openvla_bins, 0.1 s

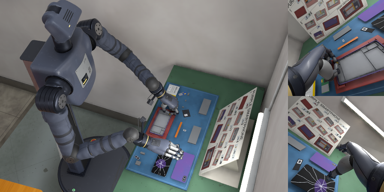R 126 270 1608, 48 60 64, 84 -11 -53, 96, tips 15 -12 123, 21 106 124, 4 106 125, -13 107 122, -28 104 102. L 145 100 1863, 3 66 75, -95 -21 23, 0, tips 17 -36 106, 19 -56 108, 7 -44 68, -10 -41 61, -21 -40 55. Camera 1548, -5 -63 -78

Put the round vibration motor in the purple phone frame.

128 128 128 128 128 128 255 128 128 128 128 128 128 128 128 128 128 128 128 128 128 128 128 128 128 128 128 128 11 128 128 128 128 128 128 128 128 128 128 128 128 128 128 128
